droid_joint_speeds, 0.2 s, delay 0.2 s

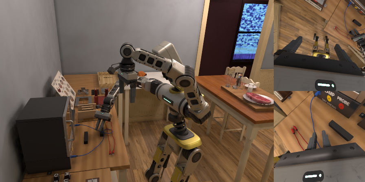R joints 94 71 -114 111 -97 25 1, 494 -238 92, 54 46 -71, 65 -76 0, 19. L joints 148 8 -136 48 -29 110 -154, 461 144 491, 0 0 -100, 0 -100 0, 110. Torso joints 447. Base. Camera 825 921 858, -44 -82 -37, -89 46 3

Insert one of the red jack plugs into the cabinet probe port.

[-0.49, -0.54, 0.39, -0.30, 0.83, 0.30, -1.35, 0.83, 0.00, 0.01, 0.00, 0.02, 0.00, -0.01, 0.01, 0.00, 0.003, 0.000, 0.000, 0.00]
